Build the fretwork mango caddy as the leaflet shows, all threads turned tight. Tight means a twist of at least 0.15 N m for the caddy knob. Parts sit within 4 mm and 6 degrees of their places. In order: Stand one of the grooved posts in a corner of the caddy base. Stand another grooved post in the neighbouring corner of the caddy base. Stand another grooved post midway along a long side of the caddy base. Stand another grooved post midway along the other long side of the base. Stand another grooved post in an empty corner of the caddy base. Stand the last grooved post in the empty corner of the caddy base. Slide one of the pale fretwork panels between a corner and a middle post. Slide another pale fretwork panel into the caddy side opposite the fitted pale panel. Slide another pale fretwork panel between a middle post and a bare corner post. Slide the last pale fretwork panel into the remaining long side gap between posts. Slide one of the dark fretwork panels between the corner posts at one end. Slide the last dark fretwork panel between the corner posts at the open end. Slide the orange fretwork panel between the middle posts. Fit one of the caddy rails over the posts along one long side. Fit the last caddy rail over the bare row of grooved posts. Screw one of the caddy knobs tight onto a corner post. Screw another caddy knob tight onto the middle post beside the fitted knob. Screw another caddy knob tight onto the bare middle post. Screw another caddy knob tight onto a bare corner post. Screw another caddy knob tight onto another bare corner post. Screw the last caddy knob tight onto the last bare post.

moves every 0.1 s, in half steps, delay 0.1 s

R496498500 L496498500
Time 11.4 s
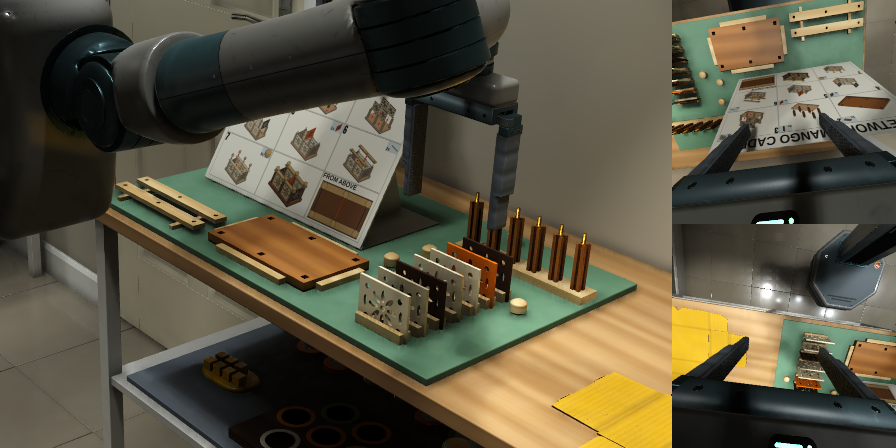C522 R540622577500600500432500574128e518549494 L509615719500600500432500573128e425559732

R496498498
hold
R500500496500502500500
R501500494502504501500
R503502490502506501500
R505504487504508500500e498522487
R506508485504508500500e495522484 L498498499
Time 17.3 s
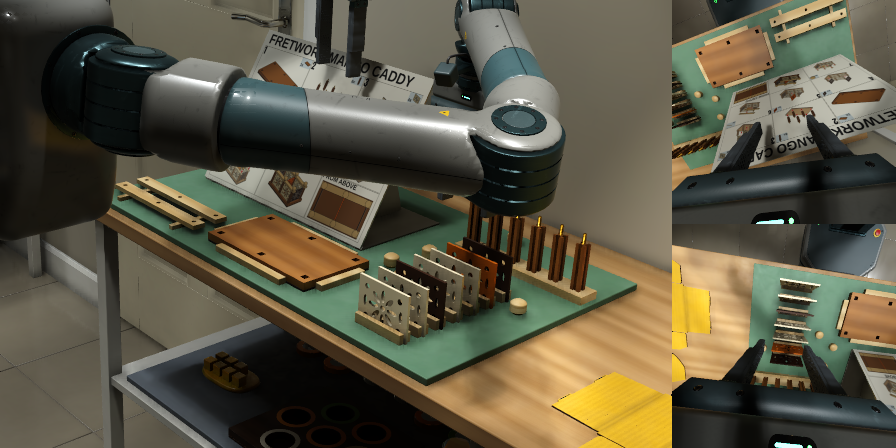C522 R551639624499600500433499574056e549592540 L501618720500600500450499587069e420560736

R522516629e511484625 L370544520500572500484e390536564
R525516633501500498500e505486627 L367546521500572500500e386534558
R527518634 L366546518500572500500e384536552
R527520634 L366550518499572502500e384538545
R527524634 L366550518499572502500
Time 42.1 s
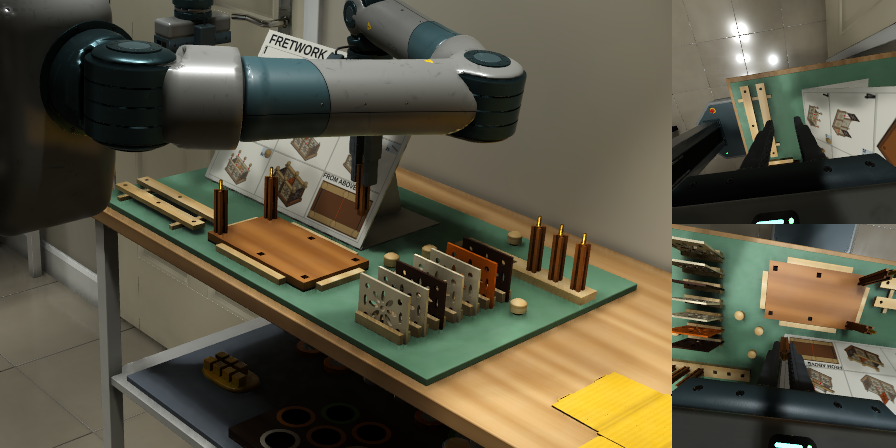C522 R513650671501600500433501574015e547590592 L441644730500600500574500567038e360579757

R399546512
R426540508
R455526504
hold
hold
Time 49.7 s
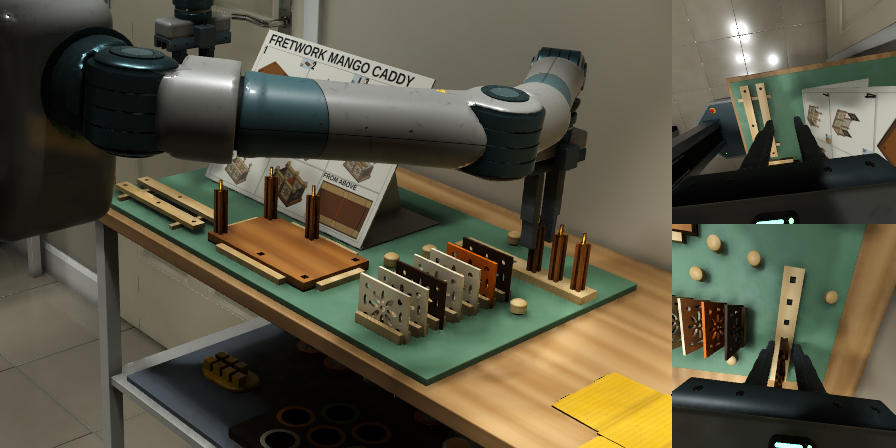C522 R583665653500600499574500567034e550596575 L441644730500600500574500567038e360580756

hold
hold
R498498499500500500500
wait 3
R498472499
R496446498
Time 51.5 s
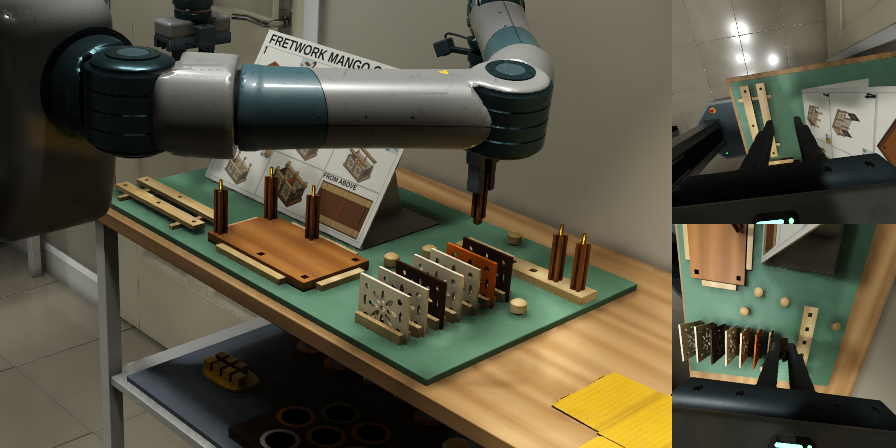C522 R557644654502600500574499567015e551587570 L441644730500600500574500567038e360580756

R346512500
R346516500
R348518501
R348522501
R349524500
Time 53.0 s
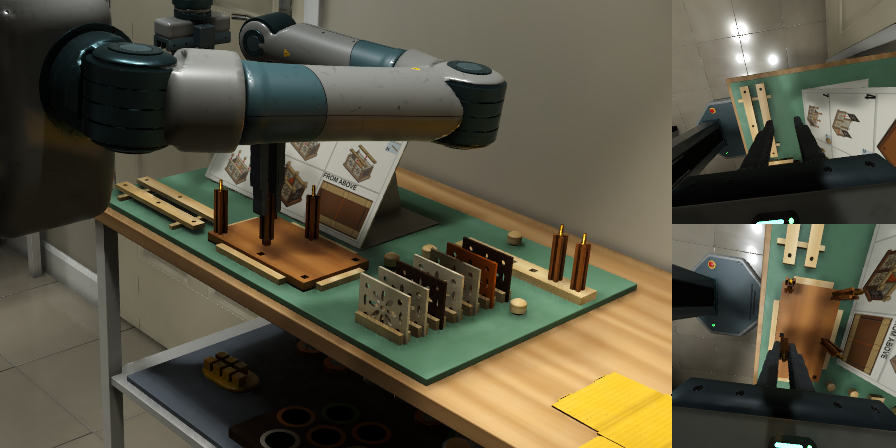C522 R477658656501600499574500567015e542596603 L441644730500600500574500567038e360580756

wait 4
R501498498
hold
hold
R501504498502500501500
R501512498
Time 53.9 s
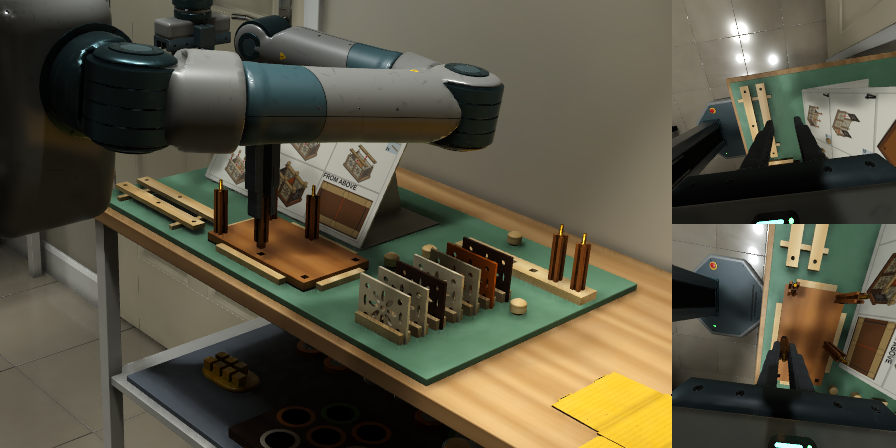C522 R476659656500600499574500568015e542597604 L441644730500600500574500567038e360580757

R501518498
R499520497
R499522497
R499522497
R499518497
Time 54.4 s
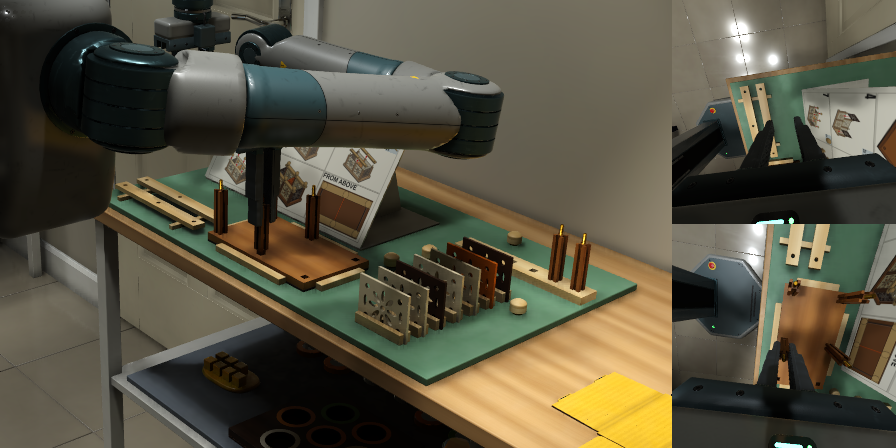C522 R476663656500600500574500568015e542599603 L441644730500600500574500567038e360580757

hold
hold
hold
R501502498500500500513
hold
hold
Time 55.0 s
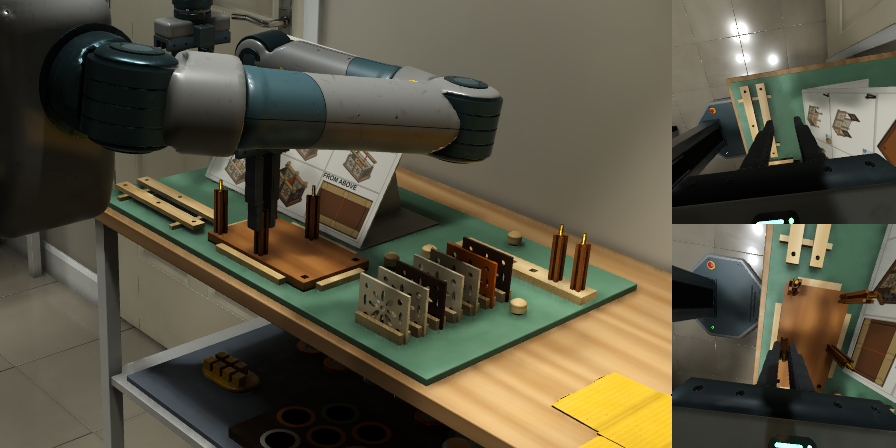C522 R476664656500600500574500568020e542601603 L441644730500600500574500567038e360580757

R499498497
R499492497
R499472497
R499444497
R499412497
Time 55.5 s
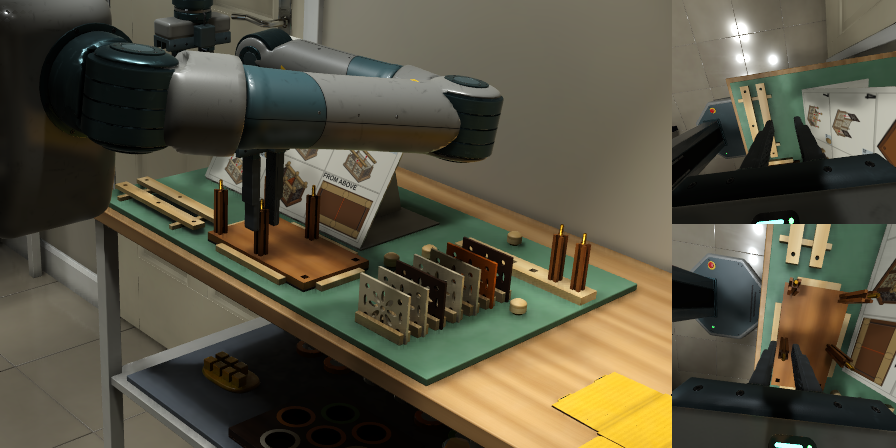C522 R477662656500600500574500568028e542599603 L441644730500600500574500567038e360580757

R502390496
R519386494
R542398493500500500503
R580420490
R611442486500500500503
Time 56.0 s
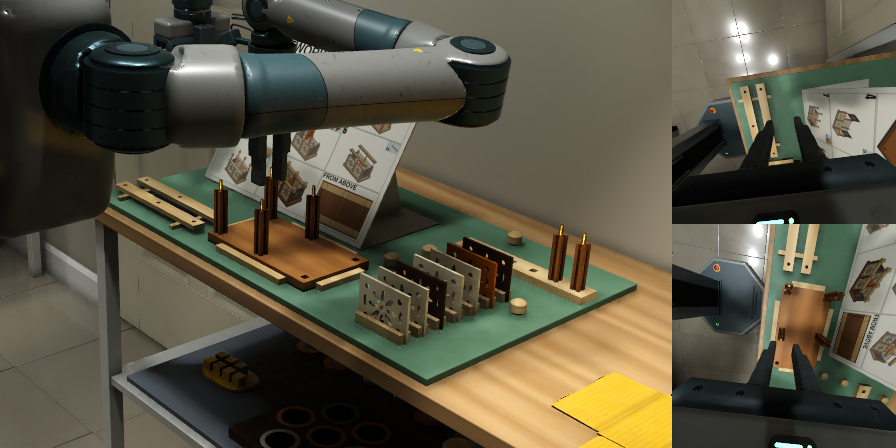C522 R480643656500600500574500568031e543588602 L440644730500600500574500567038e360580756

R635462485e532478397
R644476483e529488393
R649488483 Le502504501
R651494484
R651502484
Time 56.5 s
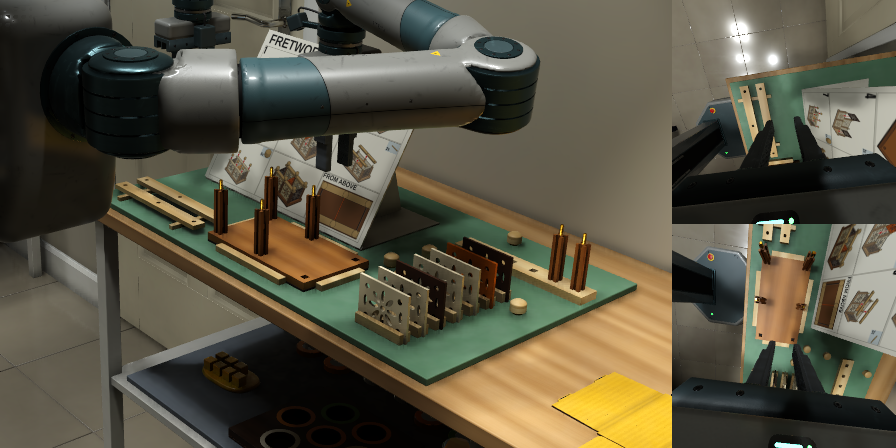C522 R506637654499600500574500568033e549584583 L441644730500600500574500567038e360581756

R652508483
R652512483
R651512484
R649516483
R648518485
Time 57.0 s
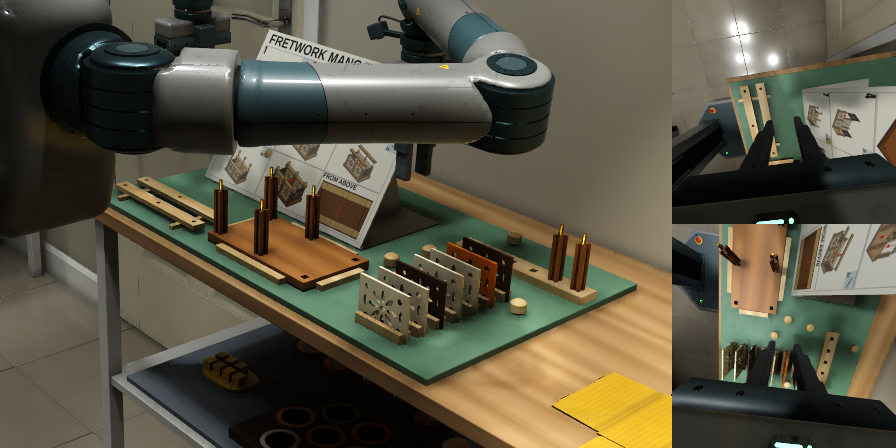C522 R536639651499600500574501568033e551585569 L441644730500600500574500567038e360580757

R648520485
R650522486
R648526485
R648528485502502496500
R643530487
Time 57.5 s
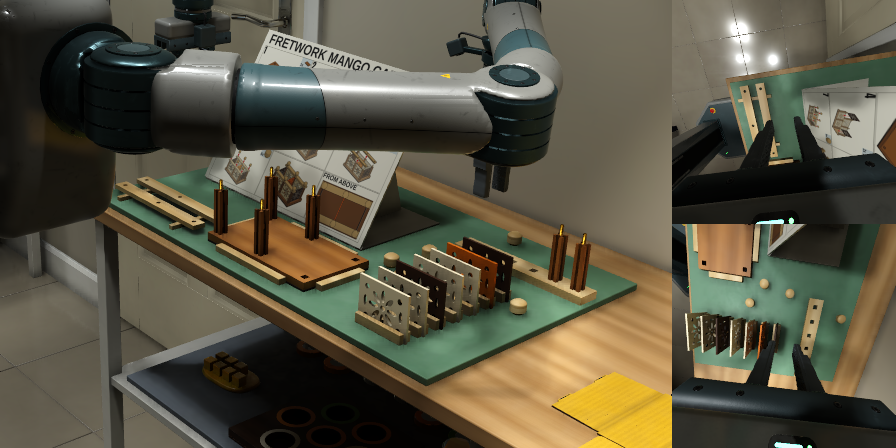C522 R565643648499600500574501568033e551587565 L441644730500600500574500567038e360580757

R635532488
R611532491
R585530493
R552520496
hold
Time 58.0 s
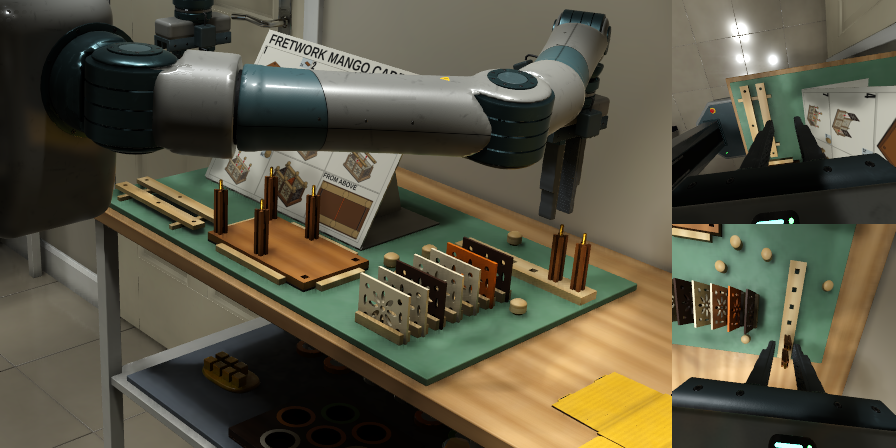C522 R589650645499600500574500567033e551590569 L441644730500600500574500567038e360580757

hold
R500500500
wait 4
R497498501
hold
hold
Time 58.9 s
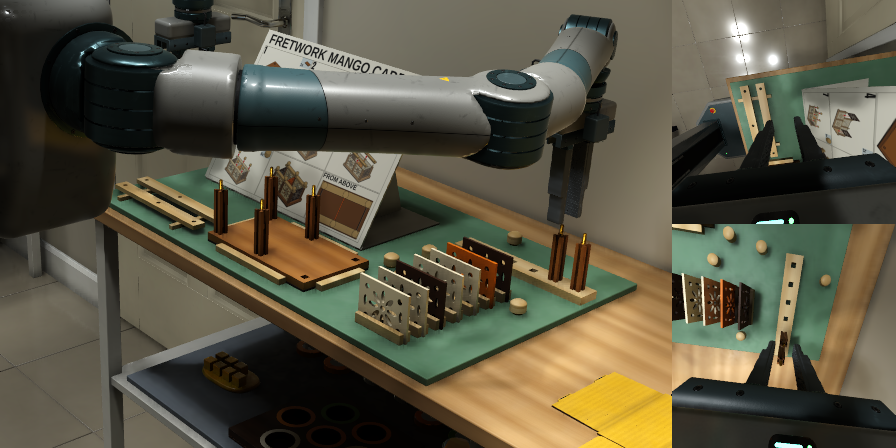C522 R591651645500600500574499567033e551590569 L441644730500600500574500567038e360580757

hold
R496520498
R496542498499498502500
R496562498
R498564499
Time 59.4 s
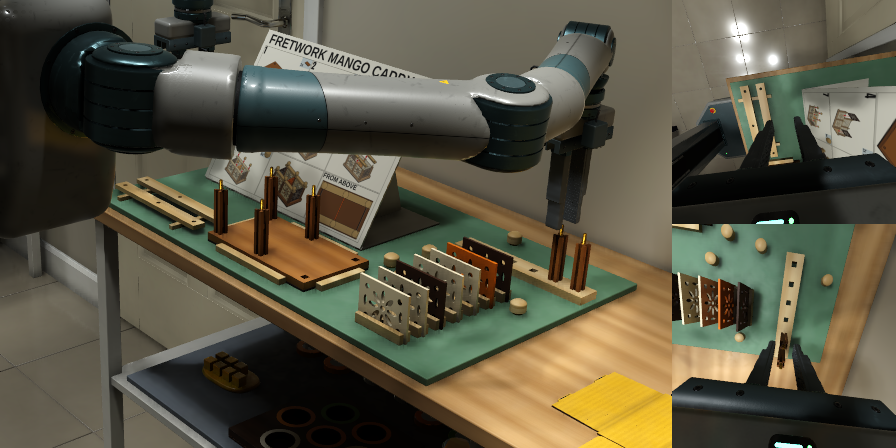C522 R590655646500600500574500567033e551591570 L441644730500600500574500567038e360580757

R498556499500500500500
R496546498
R498528499
hold
hold
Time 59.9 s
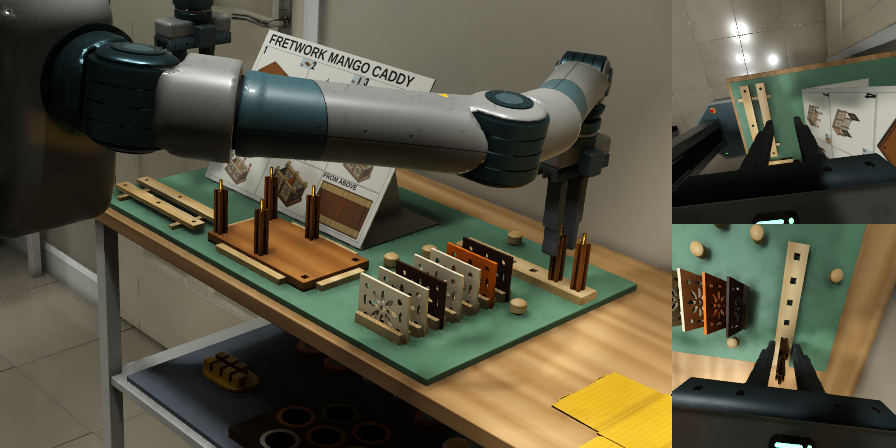C522 R590665646500600500574501567033e550596570 L441644730500600500574500567038e360580757

R498500499500500500468
hold
hold
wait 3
R498472499
R496444498
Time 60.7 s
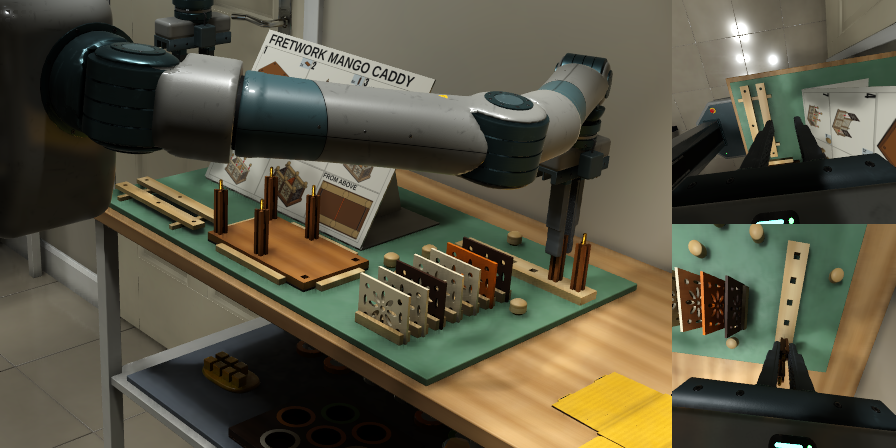C522 R590665646500600500574501567015e550597570 L441644730500600500574500567038e360580757

R492412498
R480398496
R447402493
R411416489
R379438486
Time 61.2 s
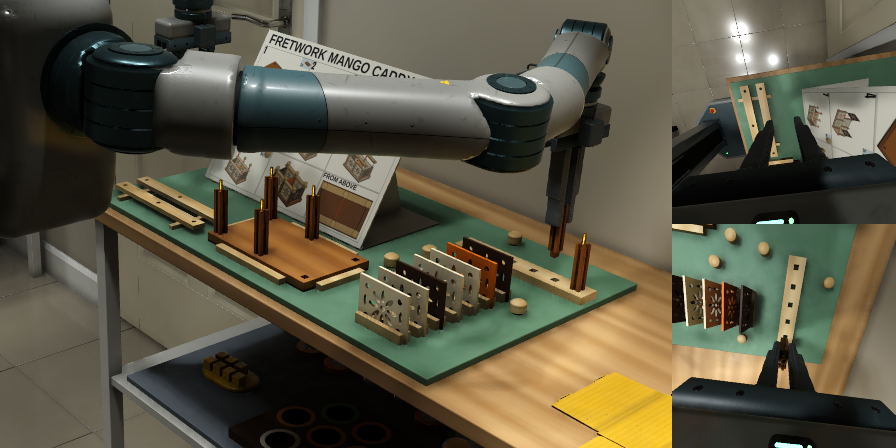C522 R588651646500600500574500567015e551590569 L441644730500600500574500567038e360580757

R360458483
R351476483
R346488483499500502500
R344498483e500498478
R342504482e499502488
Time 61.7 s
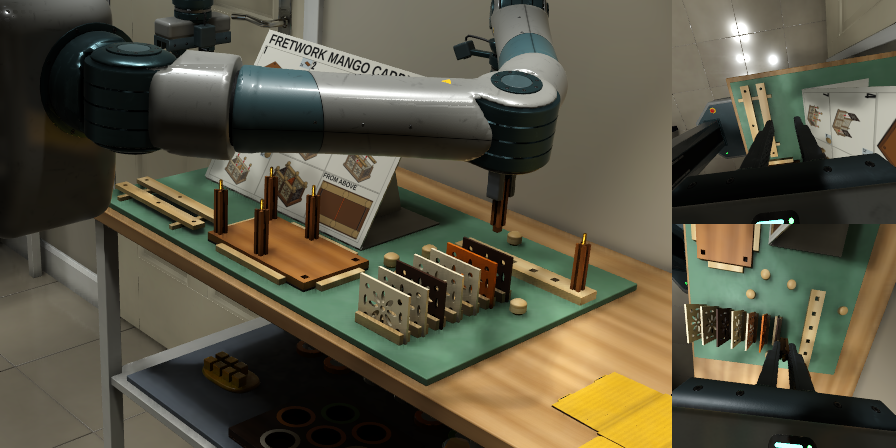C522 R563642643501600500574499567015e551588560 L441644730500600500574500567038e360580757

R342512482e500506496
R342518482
R345522482
R344526483
R346532484
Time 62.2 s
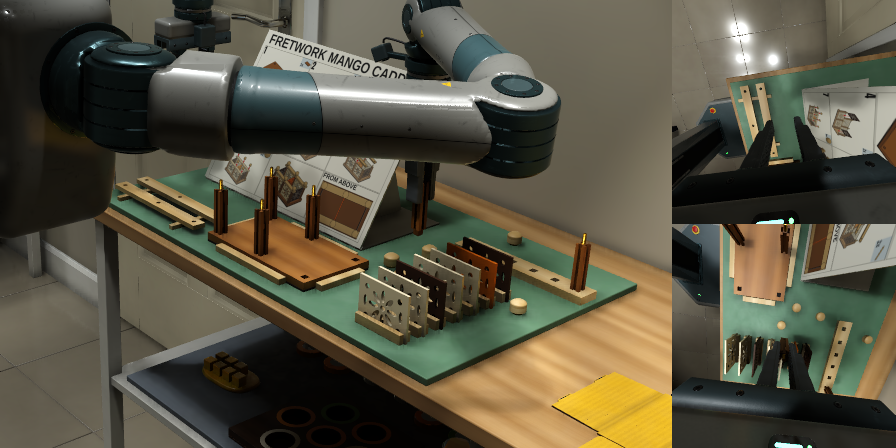C522 R530645640501600500574499567015e551589559 L441644730500600500574500567038e360580757

R346538484
R353544484
R363550485e495528565
R391552488e493534557
R421550490e493534544
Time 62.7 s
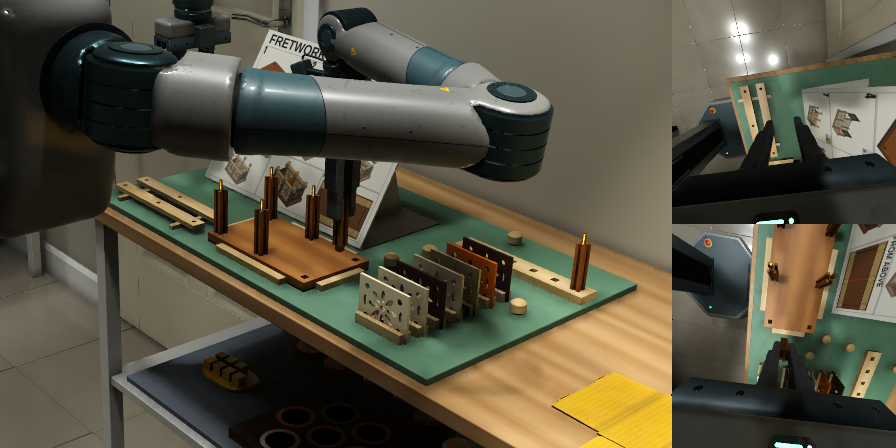C522 R502653638501600500574499567015e550595571 L441644730500600500574500567038e360580757

R454536494
hold
hold
hold
hold
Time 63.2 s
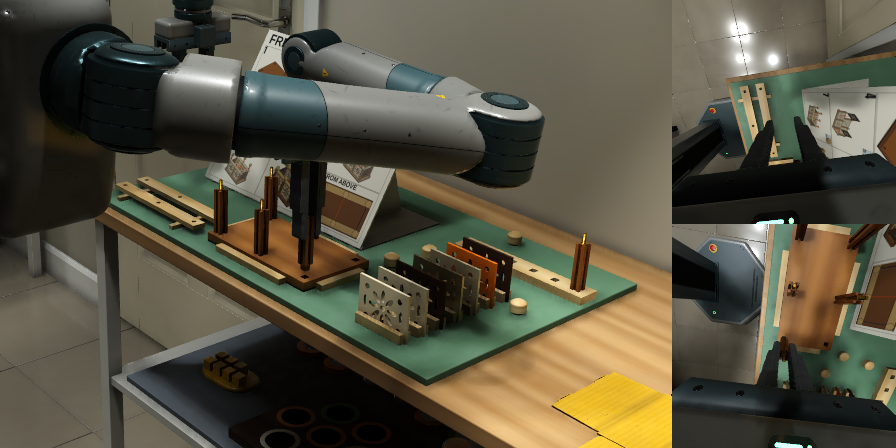C522 R494659637500600500574500567015e550598574 L441644730500600500574500567038e360580757

hold
hold
hold
R501498498
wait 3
R499506497
R499512497
R499518497
R499520497
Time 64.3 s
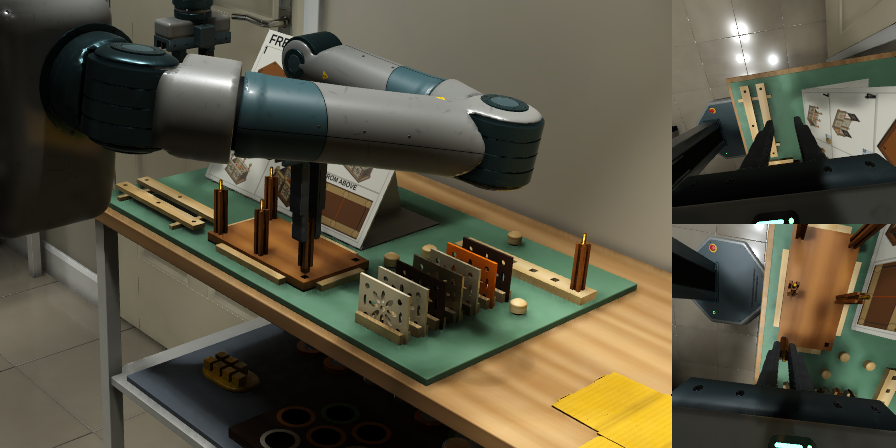C522 R494660637500600500574500568015e550599573 L441644730500600500574500567038e360580757

R499522497
R499522497
R499518497
hold
hold
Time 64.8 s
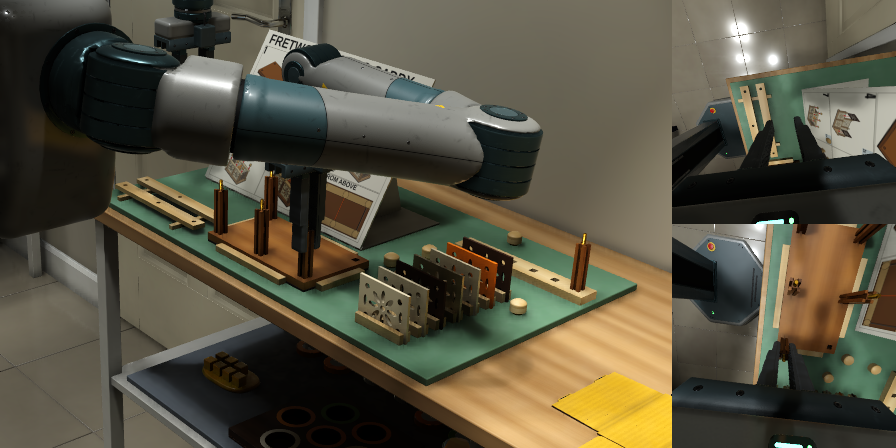C522 R494664637500600500574500568015e550602573 L441644730500600500574500567038e360580757

hold
R498500499500500500513
hold
hold
hold
R499494497
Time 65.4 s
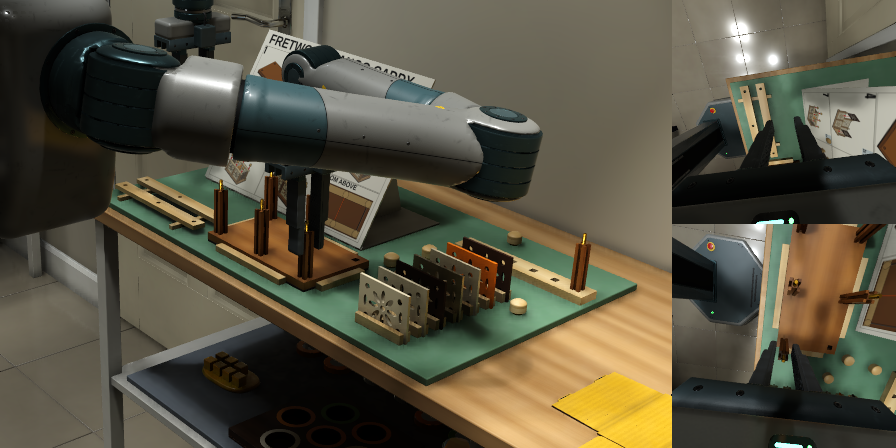C522 R494665637500600500574500567028e549602573 L441644730500600500574500567038e360580757

R499472497
R499446497
R501412498
R503388499
R519384499e505422496
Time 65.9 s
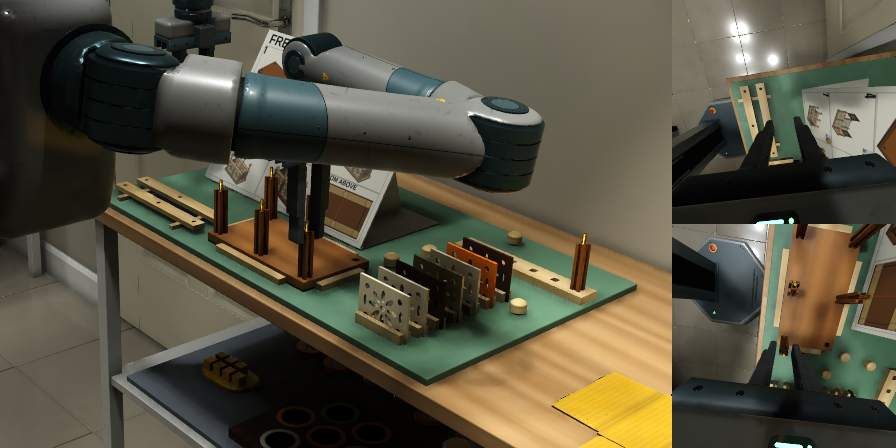C522 R494656637500600500574500567028e550595574 L441644730500600500574500567038e360580757

R544394498500500500503
R581418497
R614442499
R636464499
R647480500498500499503
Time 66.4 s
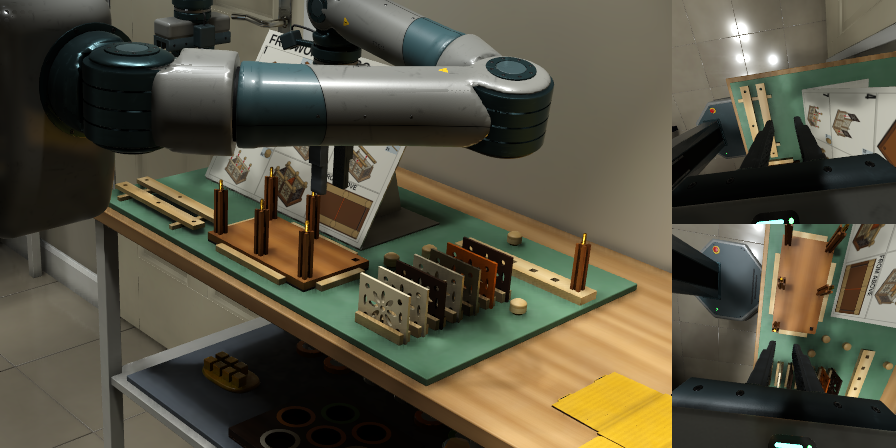C522 R507639637499600500574500567031e551586564 L441644730500600500574500567038e360580757

R649492499
R651500500
R652506499e501506464
R651512500e501506473
R652516499e499504484
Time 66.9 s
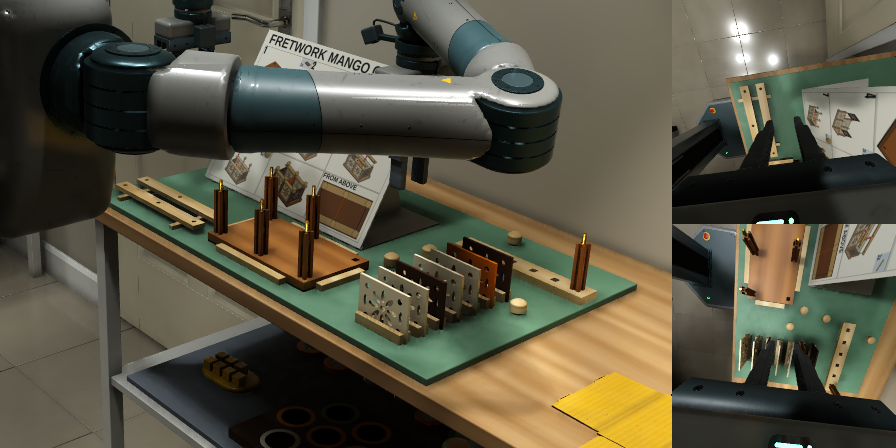C522 R534637637499600499574501567034e551587556 L441644730500600500574500567038e360580757

R653520501502500496500
R651522500
R651526500
R649528499
R648532501
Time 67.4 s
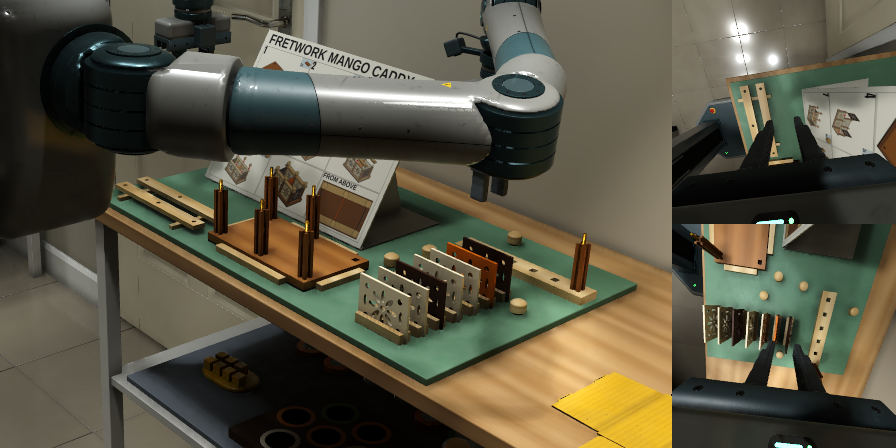C522 R563641637499600500574501567034e551588554 L441644730500600500574500567038e360580757

R645534504
R637536502
R613536501
R586534500
R552524500
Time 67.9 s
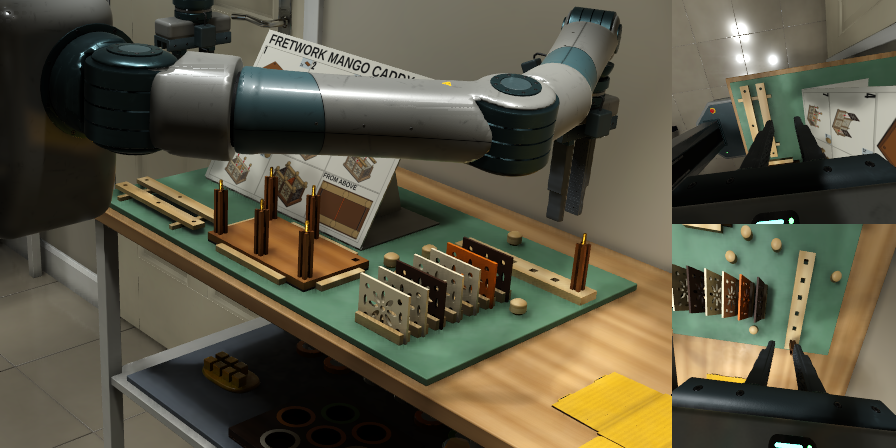C522 R591647637499600500574501567034e551589563 L441644730500600500574500567038e360580757

hold
hold
hold
hold
hold
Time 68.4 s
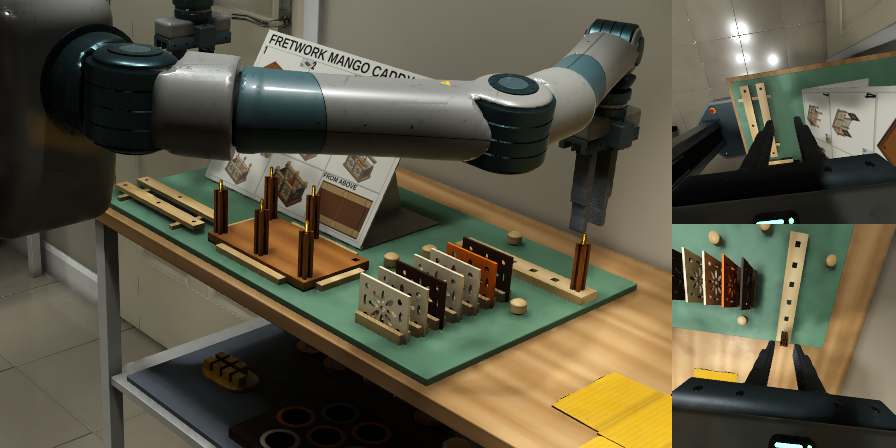C522 R598651638500600500574500567034e551590566 L441644730500600500574500567038e360580757

hold
R497498501
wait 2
R497520501
R496544500
R496562500
R496564498
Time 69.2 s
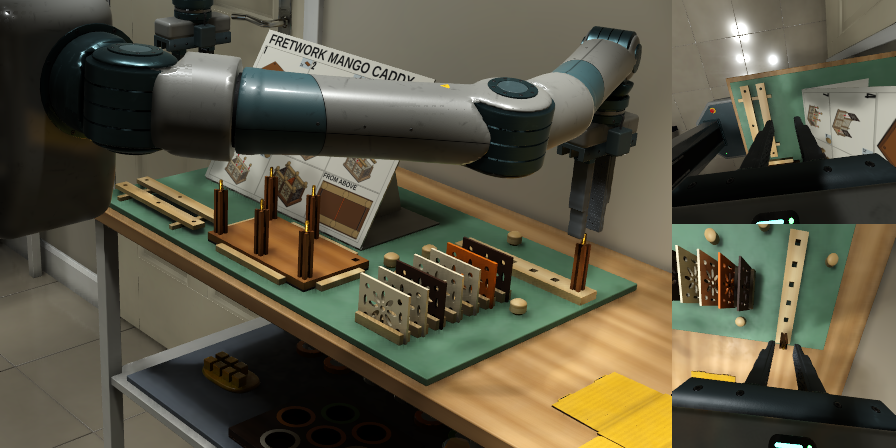C522 R597655638500600500574500567034e551591566 L441644730500600500574500567038e360580757

R498556499
R498546499
R498528499
hold
hold
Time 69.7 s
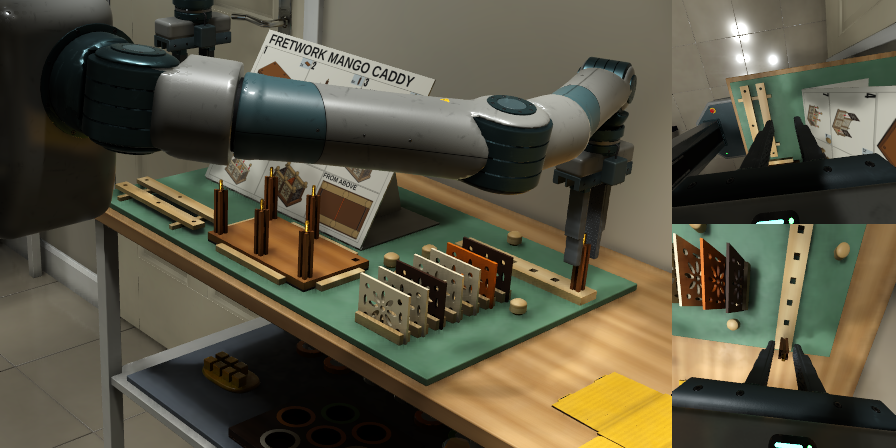C522 R597665638500600500574500567034e551597566 L441644730500600500574500567038e360580757

R498500499500500500466
hold
hold
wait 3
R498472499
R496444500
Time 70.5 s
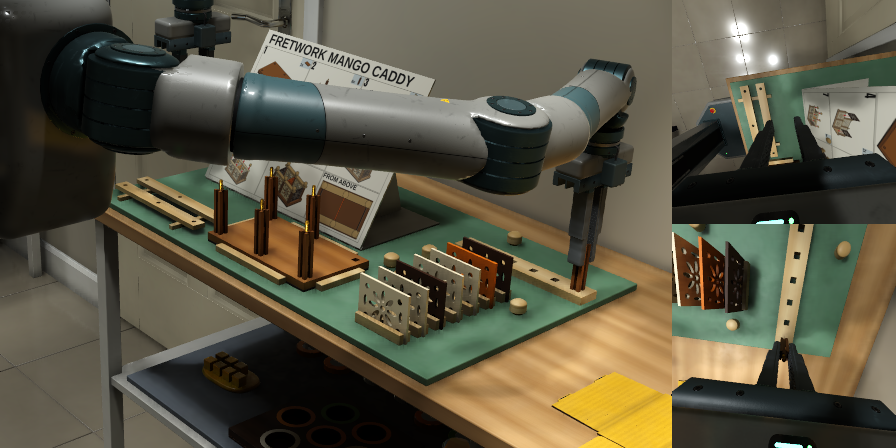C522 R597665638500600499574500567015e551597567 L441644730500600500574500567038e360580757

R483408502
R461388505
R431388511
R401404516
R376430521
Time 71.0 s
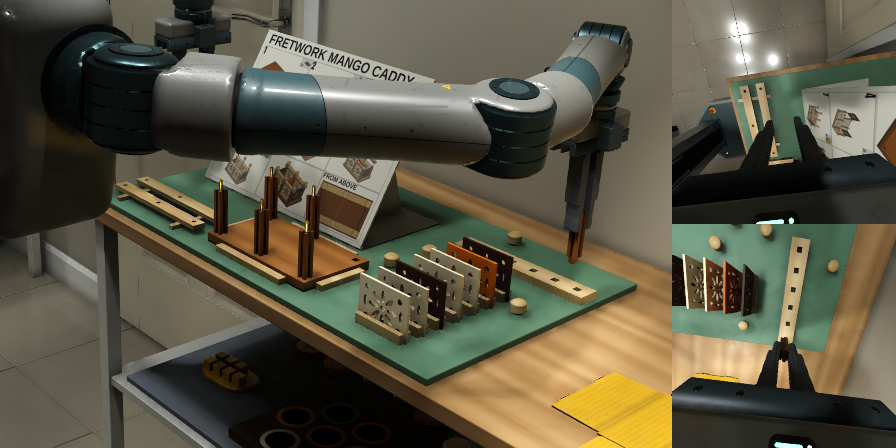C522 R593650639501600500574500567015e551590565 L441644730500600500574500567038e360580757

R361454524
R351474526e501492494
R347490525
R347504525
R346514527
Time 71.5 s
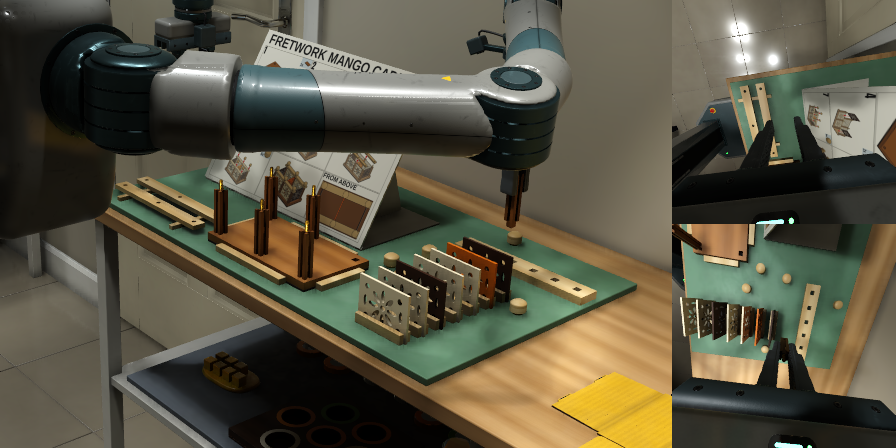C522 R568640644501600500574499567015e551587561 L441644730500600500574500567038e360580757

R347524528
R347532528
R351538526
R353544527
R361554524
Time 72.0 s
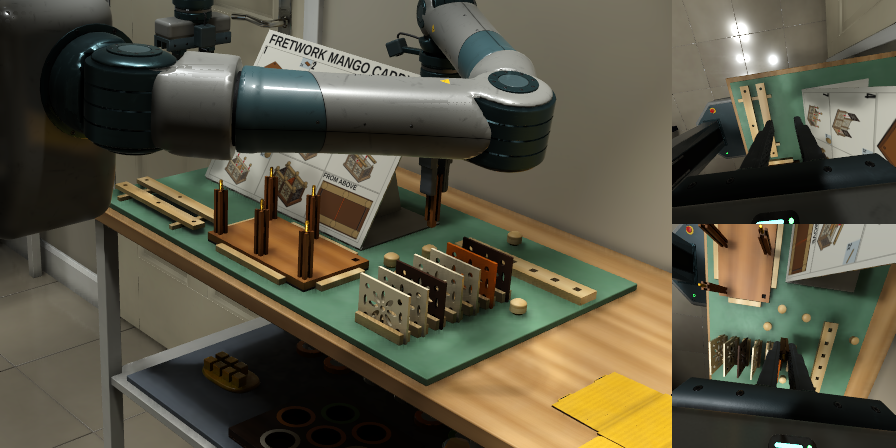C522 R536646650501600500574499567015e551591569 L441644730500600500574500567038e360580757

R371560522
R399562517
R429556510e492530537
R459540505
hold
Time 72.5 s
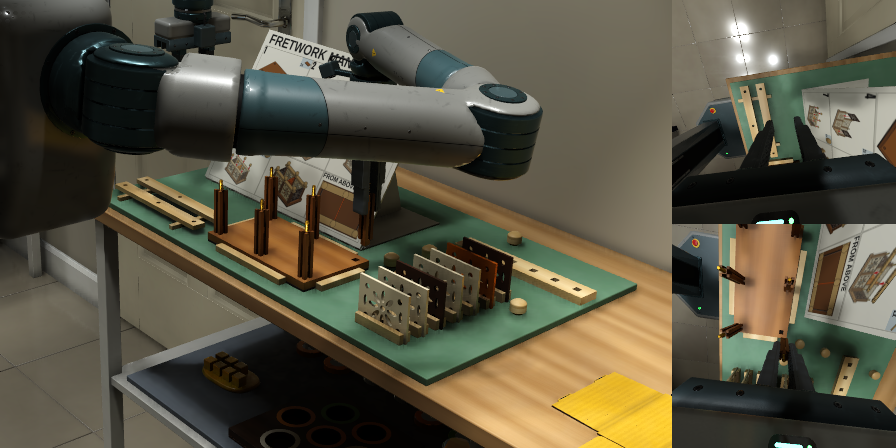C522 R515657655501600499574500567015e549597578 L441644730500600500574500567038e360580757

hold
hold
hold
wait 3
R502498496
hold
